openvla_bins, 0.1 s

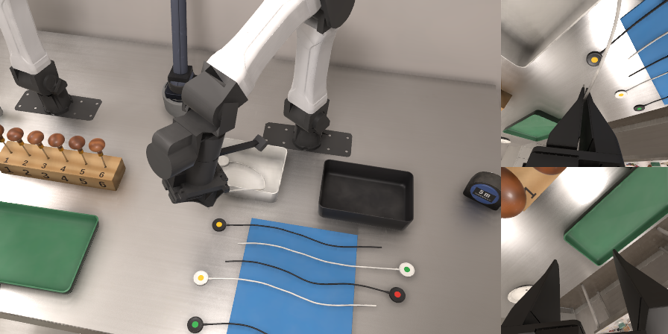R -528 3 869, 10 85 51, 79 25 -57, 75. L -74 64 868, -24 69 68, 47 70 -54, 2. Camera 814, -1 -59 -81

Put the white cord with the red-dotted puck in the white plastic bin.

128 128 128 128 128 128 255 125 115 133 126 135 149 6
